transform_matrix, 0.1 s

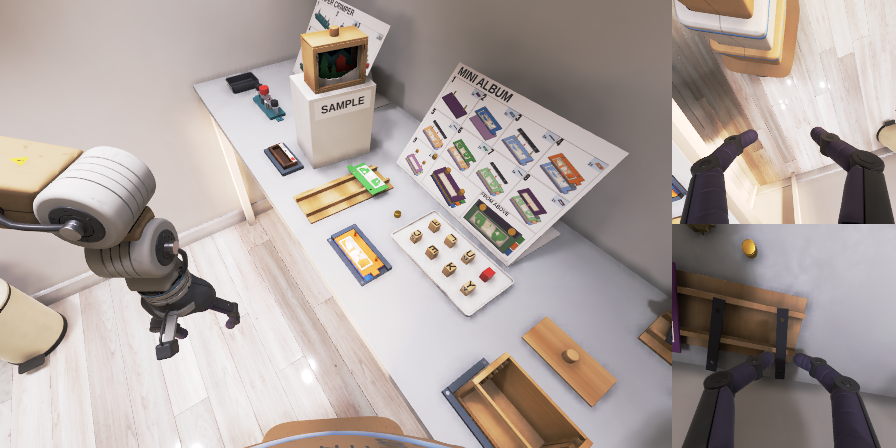R 288 -679 69, 0 1 -100, 79 62 1, 22, tips 0 -20 146, 0 19 146. L 299 203 97, 0 0 -100, -16 99 0, 61, tips 0 39 146, 0 -39 147. Base. Camera 93 -7 610, 63 -3 -77, -5 -100 0
right matrix: -0.619 0.785 0.004 0.288 0.785 0.619 0.010 -0.679 0.005 0.009 -1.000 0.069; gripper: 0.022; thumb: 0.000 -0.020 0.146; index: 0.000 0.019 0.146
left matrix: -0.987 -0.163 0.002 0.299 -0.163 0.987 0.004 0.203 -0.003 0.004 -1.000 0.097; gripper: 0.061; thumb: 0.000 0.039 0.146; index: 0.000 -0.039 0.147
base: 0.000 0.000 0.000

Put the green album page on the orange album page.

right matrix: -0.615 0.788 0.001 0.287 0.788 0.615 0.003 -0.683 0.002 0.003 -1.000 0.068; gripper: 0.023
left matrix: -0.987 -0.163 0.002 0.299 -0.163 0.987 0.003 0.203 -0.002 0.003 -1.000 0.097; gripper: 0.062
